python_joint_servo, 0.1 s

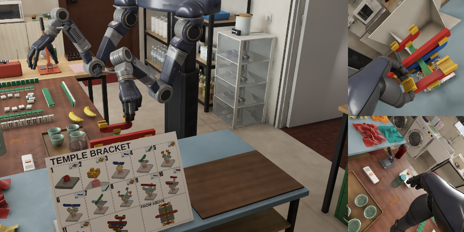R joints 12 45 4 104 7 -113 -11, 521 -281 318, 0 0 -100, 100 0 0, 96, tips 15 -12 123, 21 106 124, 4 106 125, -13 107 122, -28 104 102. L joints -23 30 18 101 -47 -109 48, 484 250 214, 0 0 -100, -41 -91 0, 25, tips 15 -26 124, 23 -66 125, 6 -66 125, -10 -43 56, -22 -41 51. Torso joints 686. Base. Camera 1340 1281 837, -67 -61 -42, -68 73 1
right.servo_j([0.201, 0.783, 0.074, 1.816, 0.119, -1.969, -0.188])
right.gripper.move(0.096)
right.move_thumb(0.015, -0.012, 0.123)
right.move_index(0.021, 0.106, 0.124)
right.move_middle(0.004, 0.106, 0.125)
right.move_ring(-0.013, 0.107, 0.122)
right.move_little(-0.028, 0.104, 0.102)
left.servo_j([-0.404, 0.526, 0.308, 1.760, -0.815, -1.895, 0.846])
left.gripper.move(0.025)
left.move_thumb(0.015, -0.026, 0.124)
left.move_index(0.023, -0.066, 0.125)
left.move_middle(0.006, -0.066, 0.125)
left.move_ring(-0.010, -0.043, 0.056)
left.move_little(-0.022, -0.041, 0.051)
torso.move(0.686)
base.move(0.000, 0.000, 0.000)

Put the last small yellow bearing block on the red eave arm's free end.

left.servo_j([-0.405, 0.523, 0.306, 1.758, -0.818, -1.895, 0.849])
left.gripper.move(0.010)
left.move_thumb(0.016, -0.041, 0.120)
left.move_index(0.022, -0.059, 0.123)
left.move_middle(0.006, -0.057, 0.122)
left.move_little(-0.021, -0.041, 0.052)
